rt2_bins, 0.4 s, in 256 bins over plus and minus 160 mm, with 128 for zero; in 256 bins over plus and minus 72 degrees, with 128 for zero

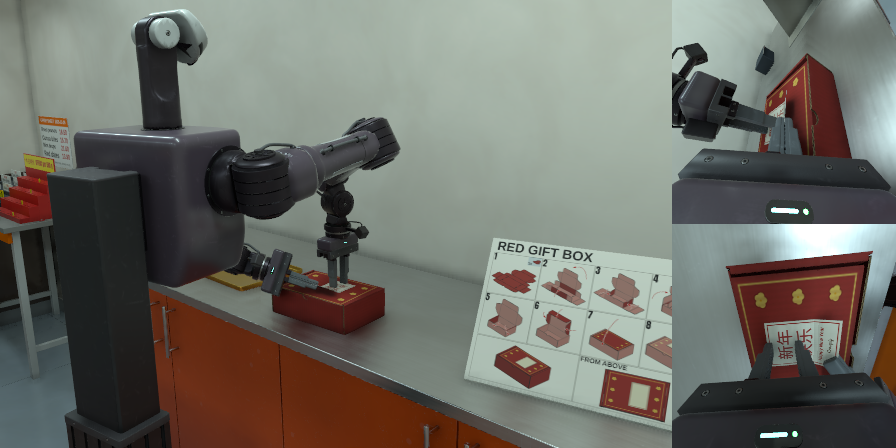R 539 -56 88, -1 0 -100, -99 12 1, 31. L 473 -23 91, 45 -83 -32, -50 6 -87, 0. Base. Camera -752 -943 620, 80 55 -24, 56 -83 -2

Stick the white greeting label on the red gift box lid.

0 128 128 128 128 128 128 186 128 128 128 128 128 128 227 128 128 128
